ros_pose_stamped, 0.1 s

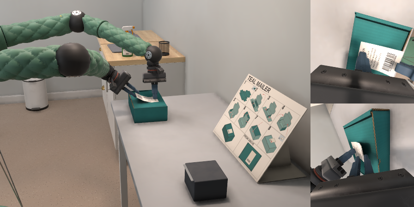R 853 -6 115, 76 -2 -65, -65 2 -76, 12. L 950 -8 91, 0 -21 -98, -100 4 0, 0. Base. Camera 596 -1660 700, 20 91 -36, 98 -21 0
right_pose: {position: {x: 0.8528, y: -0.0059, z: 0.1155}, orientation: {x: -0.632, y: 0.651, z: -0.302, w: 0.294}}
right_gripper: {position: 0.0121}
left_pose: {position: {x: 0.9505, y: -0.0083, z: 0.0910}, orientation: {x: 0.690, y: -0.716, z: 0.073, w: 0.074}}
left_gripper: {position: 0.0000}
base: {forward: 0.0000, left: 0.0000, turn_left: 0.000}

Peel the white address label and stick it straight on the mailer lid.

right_pose: {position: {x: 0.8372, y: -0.0148, z: 0.1329}, orientation: {x: -0.632, y: 0.651, z: -0.302, w: 0.293}}
left_pose: {position: {x: 0.9502, y: -0.0083, z: 0.0854}, orientation: {x: 0.690, y: -0.716, z: 0.073, w: 0.075}}
left_gripper: {position: 0.0003}
base: {forward: 0.0000, left: -0.0001, turn_left: 0.000}
